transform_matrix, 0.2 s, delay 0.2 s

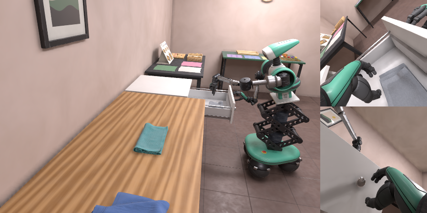R 402 -230 673, 95 1 -32, 32 -2 95, 51, tips 15 14 125, 24 79 125, 6 80 125, -10 40 66, -21 39 59. L 622 -116 729, 6 9 -99, -5 100 8, 44, tips 15 -17 125, 24 -76 125, 6 -76 125, -10 -40 66, -21 -39 59. Base. Camera 713 2281 1540, 18 -90 -39, -98 -21 3
right matrix: -0.001 0.324 0.946 0.402 1.000 -0.017 0.007 -0.230 0.018 0.946 -0.323 0.673; gripper: 0.051; thumb: 0.015 0.014 0.125; index: 0.024 0.079 0.125; middle: 0.006 0.080 0.125; ring: -0.010 0.040 0.066; little: -0.021 0.039 0.059
left matrix: -0.997 -0.053 0.057 0.622 -0.048 0.995 0.085 -0.116 -0.062 0.082 -0.995 0.729; gripper: 0.044; thumb: 0.015 -0.017 0.125; index: 0.024 -0.076 0.125; middle: 0.006 -0.076 0.125; ring: -0.010 -0.040 0.066; little: -0.021 -0.039 0.059
base: 0.000 0.000 0.000

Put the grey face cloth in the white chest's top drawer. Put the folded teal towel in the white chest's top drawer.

right matrix: -0.001 0.327 0.945 0.402 1.000 -0.017 0.006 -0.229 0.018 0.945 -0.327 0.673; little: -0.020 0.039 0.059
left matrix: -0.976 -0.215 0.038 0.620 -0.214 0.977 0.016 -0.094 -0.040 0.007 -0.999 0.805; thumb: 0.015 -0.018 0.125; little: -0.022 -0.039 0.059
